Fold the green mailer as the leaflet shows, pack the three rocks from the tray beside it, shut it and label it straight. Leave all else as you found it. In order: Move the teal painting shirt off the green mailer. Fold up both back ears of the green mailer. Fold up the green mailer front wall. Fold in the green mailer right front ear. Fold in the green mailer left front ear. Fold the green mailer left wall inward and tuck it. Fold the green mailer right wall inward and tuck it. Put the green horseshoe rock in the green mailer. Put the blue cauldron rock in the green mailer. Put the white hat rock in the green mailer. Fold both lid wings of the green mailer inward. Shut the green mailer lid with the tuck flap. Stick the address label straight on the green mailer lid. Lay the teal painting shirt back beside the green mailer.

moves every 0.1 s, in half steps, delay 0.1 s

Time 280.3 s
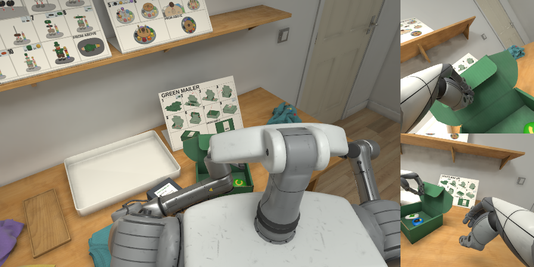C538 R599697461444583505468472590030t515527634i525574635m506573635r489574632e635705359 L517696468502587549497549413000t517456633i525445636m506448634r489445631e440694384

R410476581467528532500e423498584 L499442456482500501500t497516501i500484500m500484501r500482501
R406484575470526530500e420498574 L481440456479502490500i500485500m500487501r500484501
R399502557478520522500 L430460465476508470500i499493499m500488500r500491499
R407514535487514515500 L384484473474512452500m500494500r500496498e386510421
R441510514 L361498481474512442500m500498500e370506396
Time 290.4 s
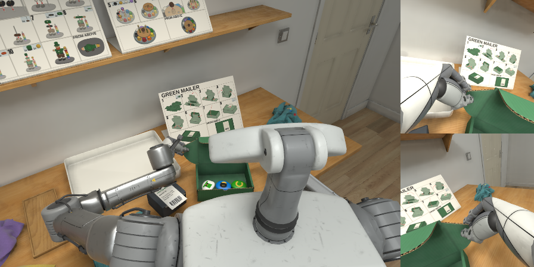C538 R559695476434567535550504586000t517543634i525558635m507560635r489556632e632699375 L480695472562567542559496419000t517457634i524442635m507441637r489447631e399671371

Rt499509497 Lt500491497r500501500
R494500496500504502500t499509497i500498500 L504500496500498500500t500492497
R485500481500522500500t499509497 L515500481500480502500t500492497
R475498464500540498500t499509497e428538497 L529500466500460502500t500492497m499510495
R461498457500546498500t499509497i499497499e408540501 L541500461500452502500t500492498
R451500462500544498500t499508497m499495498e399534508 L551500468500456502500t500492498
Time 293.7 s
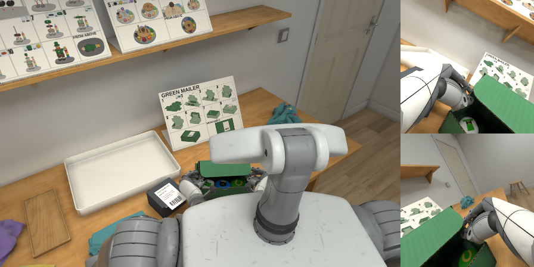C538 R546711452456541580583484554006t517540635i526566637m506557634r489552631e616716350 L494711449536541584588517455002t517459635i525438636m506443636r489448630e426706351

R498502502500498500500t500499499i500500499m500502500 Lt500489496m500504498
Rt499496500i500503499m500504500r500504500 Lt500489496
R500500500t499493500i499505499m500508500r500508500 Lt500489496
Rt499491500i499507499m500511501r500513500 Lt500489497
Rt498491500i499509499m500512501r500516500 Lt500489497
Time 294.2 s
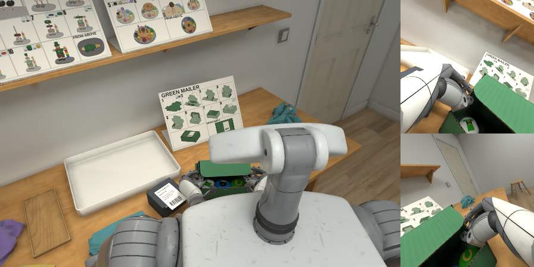C538 R546711452455541579582484555016t516535634i525571636m506564634r489559631e616716350 L494711449536541584588517455002t517459634i525438636m507443636r489448630e426706351

Rt498490500i499510498m500512501r500516500 Lt500489497
Rt499492500i499509498 Lt500489496i498509497
Ri500503500r500507500 Lt500489497i498510497
Ri501498501 Lt500489497
Lt500489497i499509497
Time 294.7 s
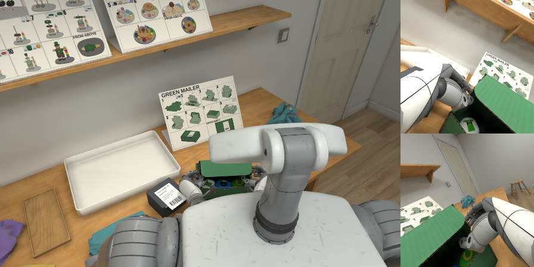C538 R546711452455541579582484555041t514523634i524583634m506578636r489578631e616716350 L494711449536541584587517455002t517458635i525438636m507443636r489448630e426706351

Lt500489496
Lt500489496
Lt500489496
Lt500489497m500503499
R502500494 Lt500489497
R505500482 Lt500489497
R508502469 Lt500489496
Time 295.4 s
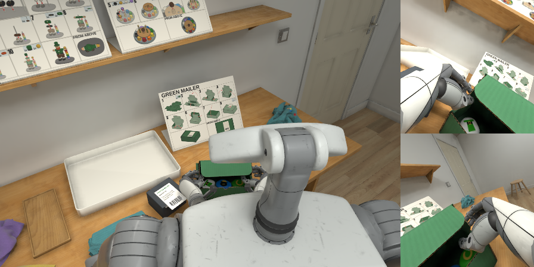C538 R546712451455541579582484555040t514523634i525579635m506578636r489579631e616716350 L494711449536541584588517455002t517459635i526439636m507443636r489448630e426706351

R515500461 Lt501489496
R519494459494496496500e530496478 Lt501489496
R521480461479482486500e550484500 Lt501489497i498509497
R521466467464470475500e560470529 Lt501489497
R516456471460462469500e558460557 Lt501489497
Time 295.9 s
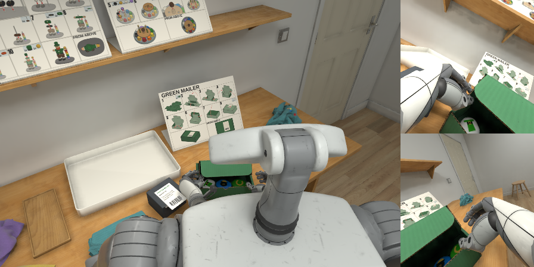C538 R550710442452552571576485563040t514523634i525579635m506578636r489579631e623715345 L494712449536541584588517455002t517459635i525439636m507443636r489448630e426707351

R504450476463460465500e548456580 Lt501489497
R491446485473456460500e534450603 Lt501489497
R478442496481454456500e519444618 Lt501489497
R467438506489454455500e504436627 Lt501489496
R459436513493454455500e492428630
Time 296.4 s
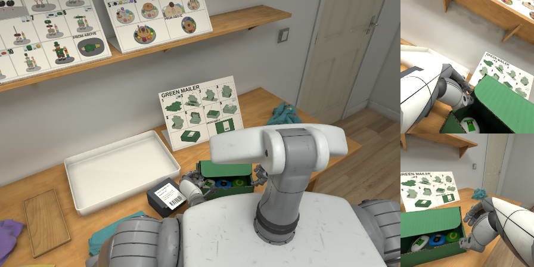C538 R549698437456583535541483590040t514523634i525579635m506578636r489579631e634703366 L494711449536541584588517455002t517459635i525439636m507443636r489448630e426707351

R454438519495452456500e480420629
R448444528494454453500
R432456545492458453500
R425472556491464455500
R434494555493472465500
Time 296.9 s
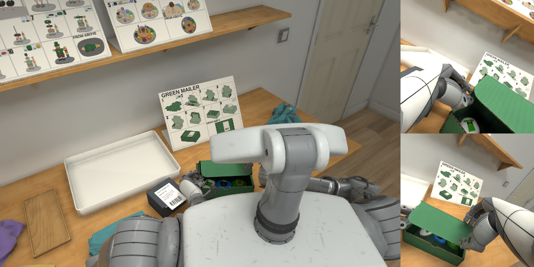C538 R535686444484597517494482598040t514523634i525579635m506578636r489579631e626682399 L494712449536541584588517455002t517459635i525439636m507443636r489448630e426706351

R454516547492482475500
R478532528493492489500 Li498510496
R493534514496498498500e498502500
R502522504
hold
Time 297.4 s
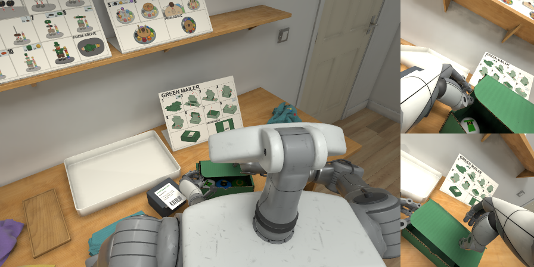C538 R528691453499599510480490597040t514523634i525579635m506578636r489579631e616674410 L494712449536541584588517455001t517459635i525439636m507444636r489448630e426707351

hold
hold
R506514498 Lt501492498i499506498m500501499
R510526499500502500500 Lt500498500i500501500m500501500
R508520499 Lt500501500i500499500m500499500
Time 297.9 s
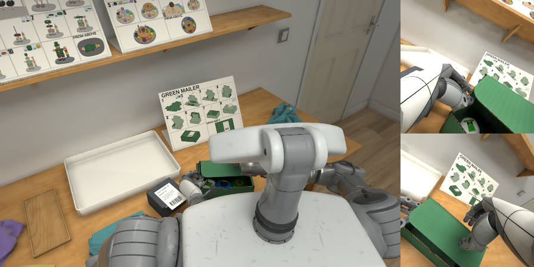C538 R528693453498599510480490597040t514523634i525579635m506578636r489579631e617675410 L494712449536541584588517455002t517460635i525439636m507444636r489448630e426707351

Lr500499500
Li500499500m500498500r500498500
Lt500501500i500499500m500498500r500498500
R500500498 Lt499503500i500496500m500496500r500496500
Lt499507499i500492499m500491500r500492500
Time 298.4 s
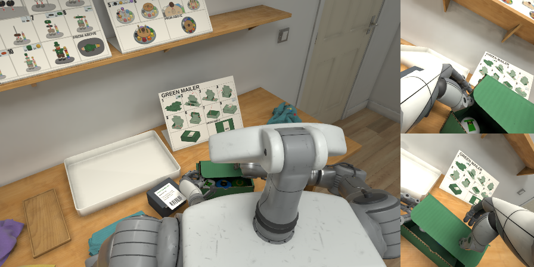C538 R529695453498599510481490598040t514523634i525579635m506578636r489579631e618676408 L494712449536541584587517454006t516462635i525437636m507441636r489446630e426706351

Lt499509499i500491499m500488499r500486501
Lt499509500i500490500m500488500r500483501
Lt498510500i500490500m500489500r500489500
Lm500492500r500489500
Li500497500
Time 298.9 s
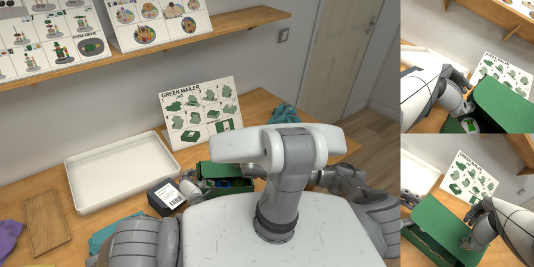C538 R529695453498599510481490598040t514523634i525579635m506578636r489579631e618676408 L494712449536541584587517454035t514474634i525423635m507425636r489427631e426706351

hold
L499498492
L498500480
L494502467
L489502459
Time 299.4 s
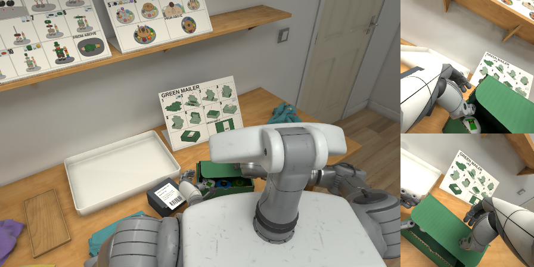C538 R529695453498599510481490598040t514523634i525579635m506578636r489579631e618676408 L493712447536541584587517454039t514477634i525421635m507422635r489421631e425707350

R500502496506502502500 L481494460492504505500e469488482
R503510492516502503500 L472480472471514514500e449466506
R503518490526500504500 L465468483454522523500e436446529
R503522488528500506500 L461462489450528530500e430432545
R503528486534500507500 L454460495459532537500e424418548
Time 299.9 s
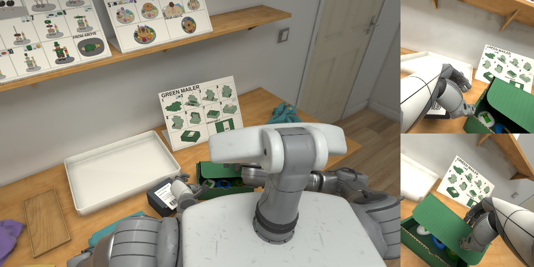C538 R529697452496597523482477596040t514523634i525579635m506578636r489579631e619679405 L487709439539563567580514441040t514477634i525421635m507422635r489421631e415701348

R503538486542500507500i500499501 L445460506479536543500e415402540
R501544482544500507500 L439460515494540548500e412390523
R502546480536500507500 L434460521502542548500e415384506
R502544480526498506500 L434460521506542549500e424382494
R501540484518498505500t500501499i500498499 L434462521506542549500e433382487
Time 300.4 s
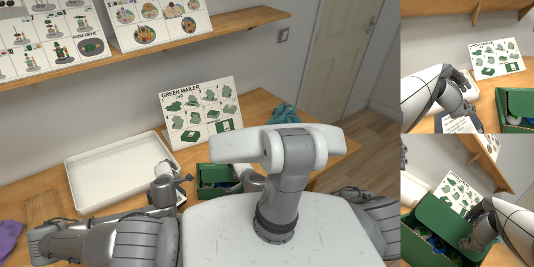C538 R529706450491585552484447583041t514522634i525579636m506579636r489579631e624689394 L471700441526584547545532417040t514477634i525421635m507422635r489421631e394675355

R503530488510500503500 L446468518507534539500e451404486
R500516494504500500500 L471482510505518518500
Rt500501500
R502502500t500506500i499497500m500498500r500496500 L502500500500500500500
Rt501509499i499496499m500497499r500494500
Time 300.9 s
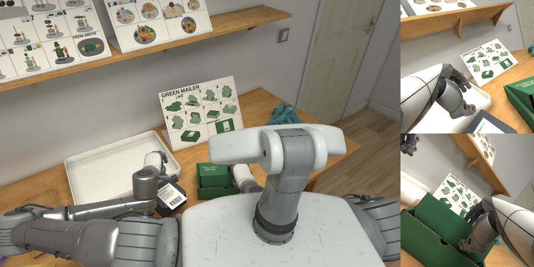C538 R529710448489581558485441579043t514520634i525579635m506579636r489579631e626693389 L461695444516587546520543412040t514477634i525421635m507422635r489421631e383656352

Rt501509499
Rt500507499 L502498498
Rt500506499i500496500r500499500
Rt500506499 L504498498
Rt500506499 L504498498
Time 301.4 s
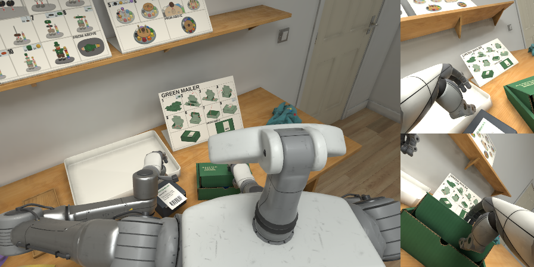C538 R529710448489581558485441579039t514523634i525578635m506578635r489574631e626693389 L461695444516587546520542412040t514477634i525421635m507422635r489421631e383656352

Rt500504500i500497500 L504498498
Rt499503500i500498500m500499500
Rt499502500i500499500
R502502496t499501500
R503504486490500499500t499500500m500499500
R504508474478500496500t499500500i500499500m500499500
R504510474472500494500t499500500i500499500m500499500r499500500
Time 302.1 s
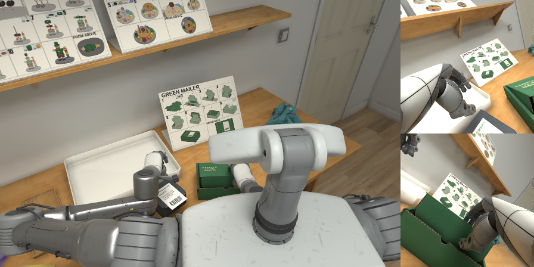C538 R529711447489582556485443581041t514522634i525580636m506579636r489575631e626693389 L462695444516587546520542412040t514477634i525421635m507422635r489421631e383657353

R501510482472500494500t500501500m500499500r500505500e493490514
R501508488472500494500r500505500e492486519
R501510492470500494500m500498499
R502516494464500493500m500497499
R502522496458500493500m500496499
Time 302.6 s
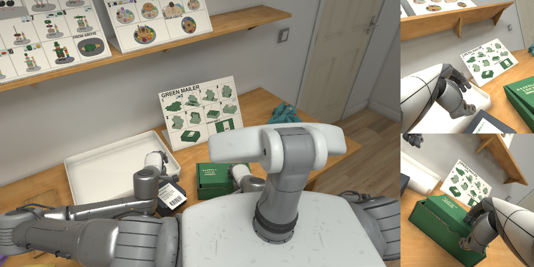C538 R529714442494594533482466592041t514523634i525579636m506581636r489579631e624691392 L462695444516587546520542412040t514477634i525421635m507422635r489421631e383657353

R500518496470500496500
R502506496488498497500
R514468503496488500500e523470518
R529430514498476500500e550438530
R546424532496460502500m500501500
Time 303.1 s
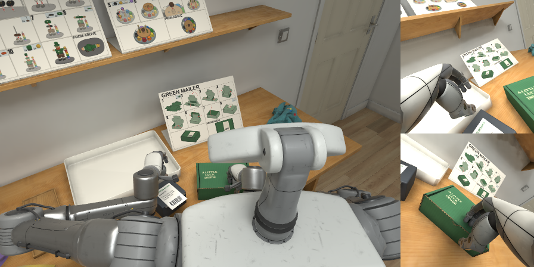C538 R530716441497599513478487597039t514523634i525579636m506577635r489579631e623688396 L461695444516587546520542412040t514477634i525421635m507422635r489421631e383657353

R557444546492446501500
R564458553492440501500
R564464555492440501500m500501500
R564464555492440503500
R564464555492440503500
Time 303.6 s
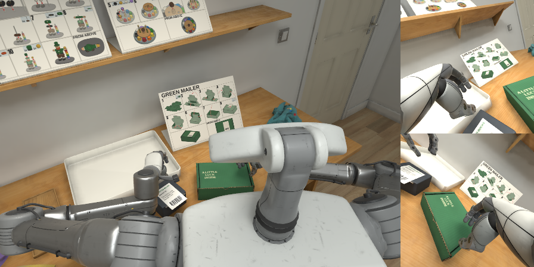C538 R544703452494600504437493577039t514523634i525579636m506578635r489579631e646662399 L462695444516587546520542412040t514477634i525421635m507422635r489421631e383656353

R566464557492440503500
R562466555494442504500
R539472537496462504500
R515484515
hold
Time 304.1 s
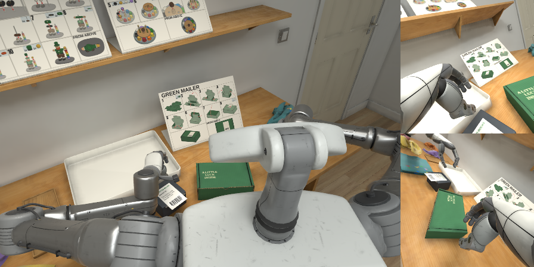C538 R558695465492600494408495538040t514523634i525579636m506579635r489579631e653637403 L462695444516587546520542412040t514477634i525421635m507422635r489421631e383656353

R502498498
hold
hold
hold
hold
R502500498
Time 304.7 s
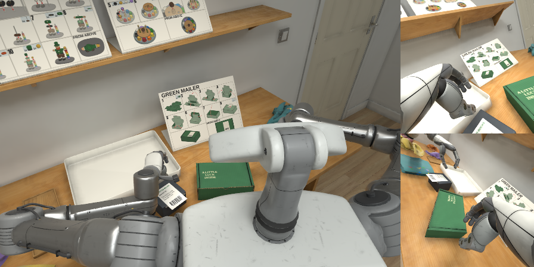C538 R558695465492600494408495538040t514523634i525579636m506579635r489579631e652636403 L462695444516587546520542412040t514477634i525421635m507422635r489421631e383656353

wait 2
R500498498
Le504516496
Le513548481
Le524576470
Le533590464
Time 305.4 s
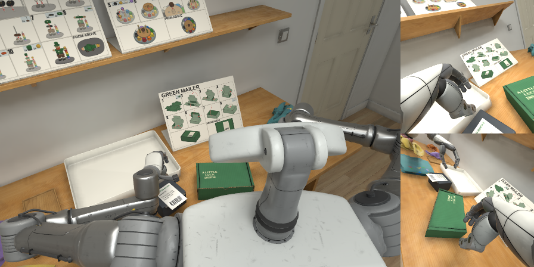C538 R559695465492600494408495538040t514523634i525579636m506579635r489579631e652637403 L462695444516588545520542412040t514477634i525421635m507422635r489421631e384661351

Le543596465
Le551596466
Le561596467
Le571596469
Le578590474
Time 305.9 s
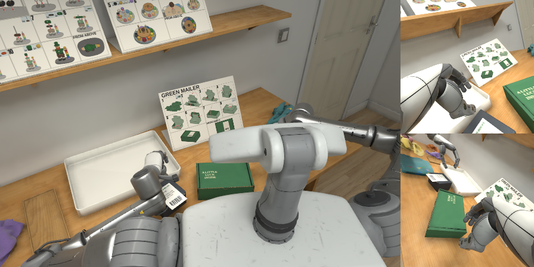C538 R559695465492600494408495538040t514523634i525579636m506579635r489579631e652637403 L462695444517588545520542411040t514477634i525421635m507422635r489421631e395684341

Le557562484
hold
hold
R495498492502500502500t500501500i500499500 L498496502500504502500
R473498456511508511500t501504500i500495500m500497500r500496500 L495492516493526508500
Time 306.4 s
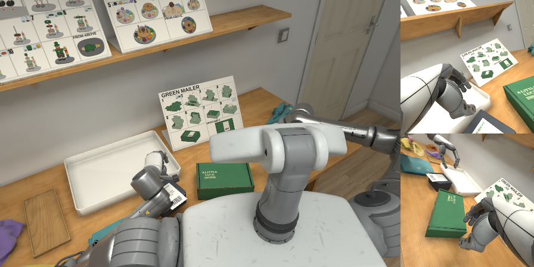C538 R558695465492600494408495538040t514523634i525579636m506579635r489579631e652637403 L462695444516588545520542412040t514477634i525421635m507422635r489421631e406697337

R448498418519516519500t501505500i500494500m500495500r500495500 L490484531489550513500
R432496393522520524500t501505500r500495500 L487478537487562515500
R426496390522520526500t500502499m501500500e509628438 L487476537485564517500
R420500394522518526500t500506499i500496499m500499500 L489476539485564517500
R417504403520518524500t500499500i500499500m500500501 L489476541485564515500
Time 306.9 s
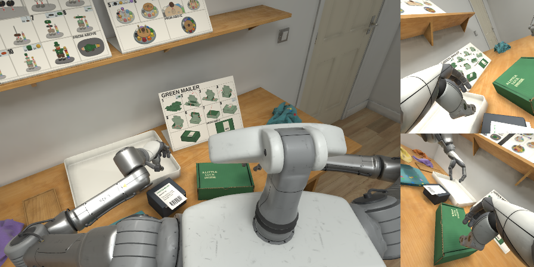C538 R543694444476596513417473548029t515529634i525573636m507575635r489574631e658652392 L460692452520594526472531409040t514477634i525421635m507422635r489421631e388671347

R411506411518518521500t500503500i500498500m500498500 L487476541485562515500e484362581
R406506415516518521500t500498501i500502500 L485474541485562515500e508396585
R404508416517516519500 L489474539485562515500
R404508418515516519500 L495474534485558515500
R404510418515516519500 L500480520489538509500
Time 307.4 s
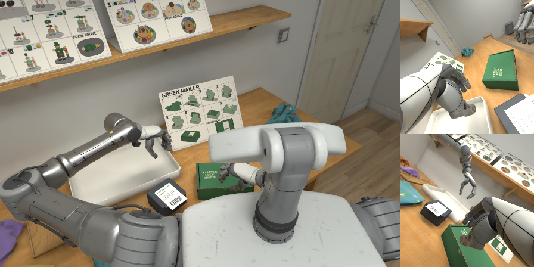C538 R519696423462587532432451554027t515529634i525572635m507573635r489574631e637694377 L456688462515599502424513437040t514477634i525421635m507422635r489421631e385640368

R406512423515514517500e379594401 L504488506496516504500
R418526442517514517500e406568395
R434540465517512517500e436548395 L500496496
R465534485511506513500e467526431
Re490508475
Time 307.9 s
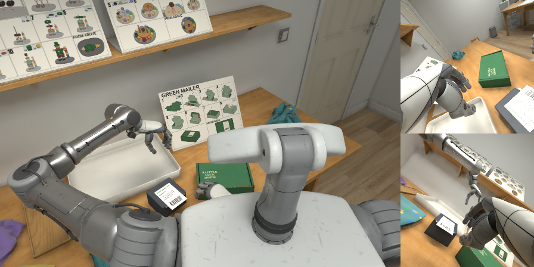C538 R497702409455575548448434554028t515529635i525573635m507573635r489573631e610717350 L456686464512599498416509446040t514477634i525421635m507422635r489421631e389638375

hold
R502500498
hold
Re521486546
Re537468589
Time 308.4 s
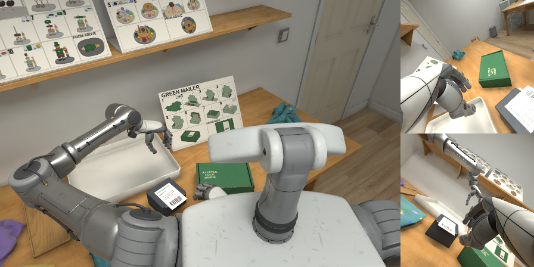C538 R497703409454574548449433554028t515529635i525573635m507573635r489573631e608718346 L456686464512599498416509446040t514477634i525421635m507422635r489421631e389638375

Re542456611
Re533450613
Re526444612
Re518438610
Re510430609
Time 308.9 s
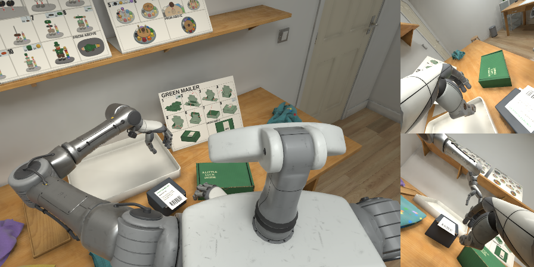C538 R497703409454574549449433554028t515529635i525573635m507573635r489573631e617708372 L456686464512599498416508446040t514477634i525421635m507422635r489421631e389638375

Re502424606
Re494420604
Re484418599
Re480422585
hold
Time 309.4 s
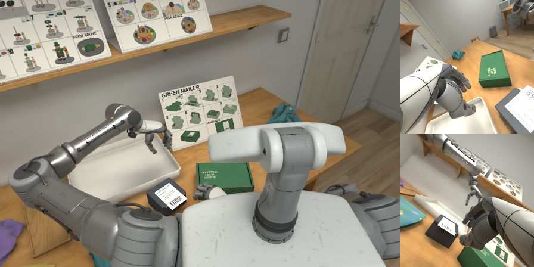C538 R497703410453574549449432553028t515529635i525573635m507573635r489573631e617689398 L456686464512599498416508446040t514477634i525421635m507422635r489421631e389638375

R502498498
hold
hold
hold
R474540502513500513500e481526487
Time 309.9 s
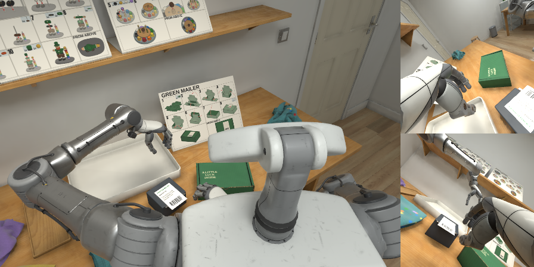C538 R497703409454574548449433554028t515529635i525573635m507573635r489573631e615683404 L456686464512599498416509446040t514477634i525421635m507422635r489421631e389638375

R446580504524500524500e456554469
R431586515524500524500e438552471
R427564531519500517500e433532487
R437536541511500509500e440512501
R451516542504500504500e453498510
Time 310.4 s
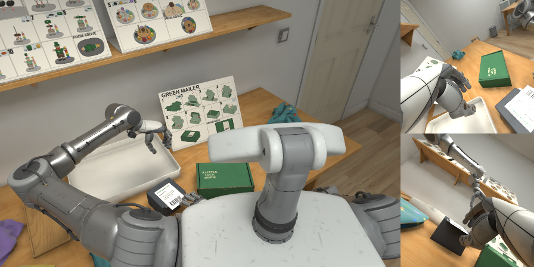C538 R481718415444557560461418541028t515529635i525573635m507573635r489573631e603693399 L456686464512599498416509446040t514477634i525421635m507422635r489421631e389638375

R463504537
R474500528
R487498515
R498498504
hold
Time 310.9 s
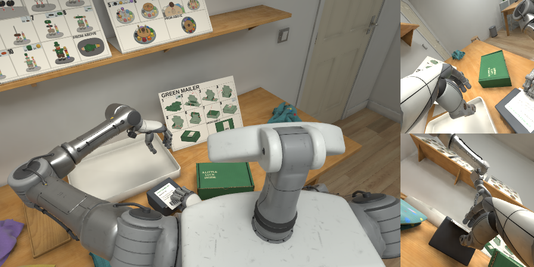C538 R473720423443556560462417541028t515529635i525573635m507573635r489573631e595692400 L456686464512599498416509446040t514477634i525421635m507422635r489421631e389638375

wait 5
R502496498t501505500i500497500m500497500r500497500
Rt501506500i500496500m500495500r500495500
R502498498t501506500i500496500r500495500
Rt501505500i500496500m500495500r500495500
Rt501505500i500496500m500495500r500495500
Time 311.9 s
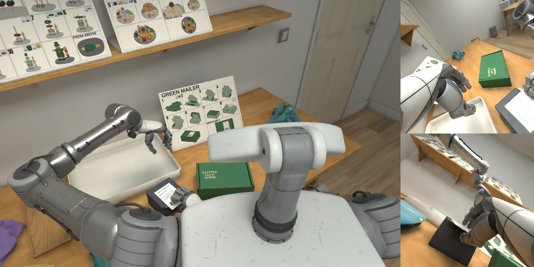C538 R473719423443556560462417541019t516534635i525569635m507569635r489569631e595692400 L456686464512599498416509446040t514477634i525421635m507422635r489421631e389638375

Rt501505500i500496500m500495500r500495500
Rt501505500i500496500m500495500r500495500
Rt501505500i500495500m500495500r500495500
Rt501505500i500495500m500495500r500495500
Rt501503500i500495500m499500500r500495500
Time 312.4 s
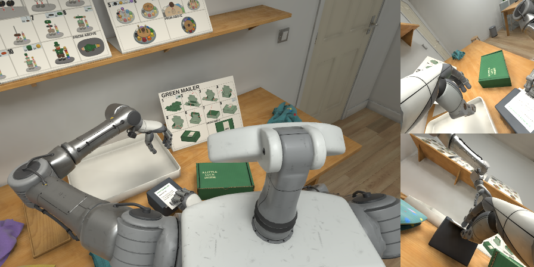C538 R473719423443556560462417541004t517542635i525562635m507562636r489561631e595692400 L456686464512599498416509446040t514477634i525421635m507422635r489421631e389638375

Rt500502499i500499500m500498499r500496500
Rt501507497i499497498m500497498r500499499
Rt501511496i499495498m500495498r500498499
Rt501510497i499495498
Rt500508497
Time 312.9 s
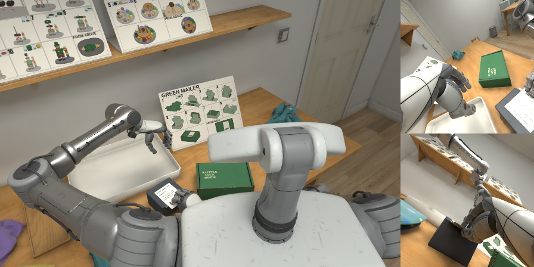C538 R473719423443556560462417541000t518545634i525561635m507561636r489559632e595692400 L456686464512599498416509446040t514477634i525421635m507422635r489421631e389638375

Rt500507498i499494498r500497499
Rt500506498
Rt500506498
Rt500507498i499495498
R504498496t500507498
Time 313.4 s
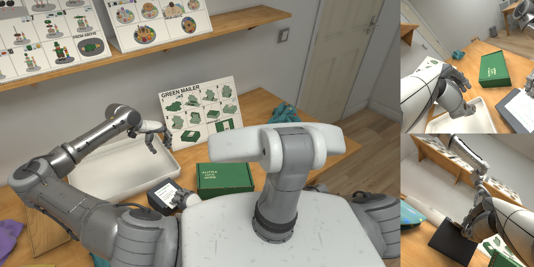C538 R473719423443556560462417540000t518545634i525560635m507561636r489559632e595692401 L456686464512599498416509446040t514477634i525421635m507422635r489421631e389638375

R507490492t500507498
R511484489t499506498
R513480487t499507497r500496498
R515472485t499507498r500497499
R515462483t499506498i499495499r500499500e511488511
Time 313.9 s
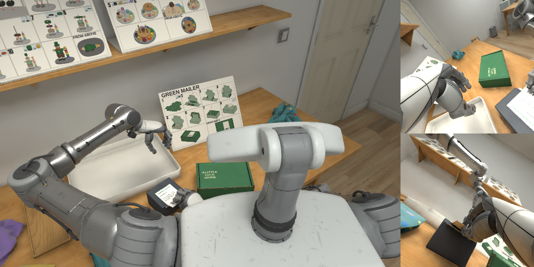C538 R475716421443556560461417541000t518546634i525560635m507559635r489556631e597692401 L456686464512599498416509446040t514477634i525421635m507422635r489421631e389638375

R517446481t499506498e515484515
R517430481t499506498e517482515
R515426483t499507498e513482515
R511436489t499507498m500497499
R506448494502500500500t498507497
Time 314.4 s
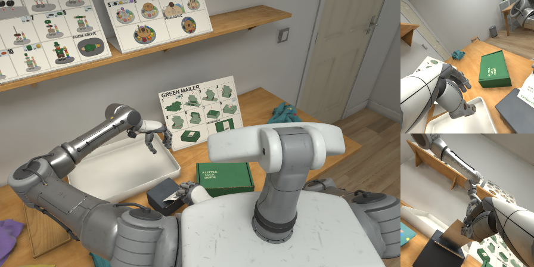C538 R479701417443556560461417541000t518546634i524559635m507559635r489556631e600689403 L456686464512599498416509446040t514477634i525421635m507422635r489421631e389638375

R502452496t498507497
R502460496t498507497i499495498e497484514
Rt498507498e497488510
Rt498508497
R502500498t498508497
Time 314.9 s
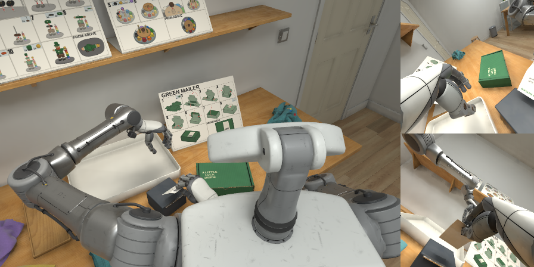C538 R479692417443556560461417541000t518546634i524558635m507559635r489556631e600685406 L456686464512599498416509446040t514477634i525421635m507422635r489421631e389638375

Rt498508497
R523498516502510502500t498507497 Lt501495500i500503500m500503500r500503500
R561498547508526505500t498507497 Li500505500m500505500r500504500
R589498569512540505500t497508497e544510481 Lt500497500i499500500m499500500r500504500
R600498578514546505500t497508498e541508483 Lt501494499i499502500m499501500
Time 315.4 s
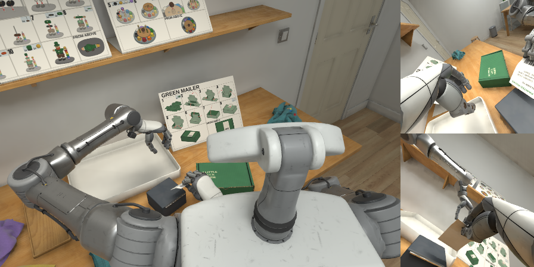C538 R487692423450553568468415542000t518545634i524558635m507558635r489556631e603687404 L456686464512599498416509446032t515473634i525425635m507425635r489424631e389638375

R598498580514546505500t497508498e535508483 L530506500500506500500t500499500m500501500
R596500580514546505500t497508498e531508482 L580518502500518502500t500497500m500502500
R598500580514546505500t497508497e525506484 L620528505498526504500t500502500
R598502580514546505500t497507497e519508487 L632532506498530506500
R585514569512540505500t497507497i500496498e511510487 L634530506500530506500
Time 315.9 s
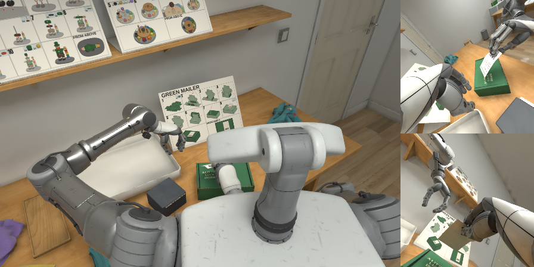C538 R511691443476543587487410541000t518546634i524558635m507559635r489556631e613688400 L470689465510599496411507455029t515471634i524426635m506426635r489426631e396642384

R559536547508530503500t497507497e501514486 L630528504500530504500
R532538525506518502500t497508497 L630528504500530504500
R513520509t497507498 L628530502500530504500
R504504500500502500500t497507498i499496499 L602522502500522504500
Rt496507498 L552510500
